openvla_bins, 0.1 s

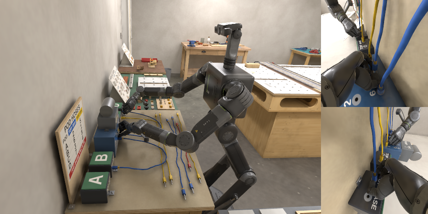R -294 39 1608, -83 54 10, 19 44 -88, 12, tips 21 28 105, 17 66 107, 7 44 68, -10 41 59, -22 40 54. L -271 174 1334, -85 48 23, -1 42 -91, 8, tips 19 -31 105, 18 -65 106, 6 -43 74, -10 -40 67, -21 -39 61. Base. Camera 784, 5 -90 -43

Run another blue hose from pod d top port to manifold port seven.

129 127 128 128 128 128 32 127 129 129 128 128 128 128 128 130 128 128 127 128 128 128 129 128 129 128 128 128 62 128 129 128 127 127 128 128 128 128 128 128 128 128 128 128 128 128 128
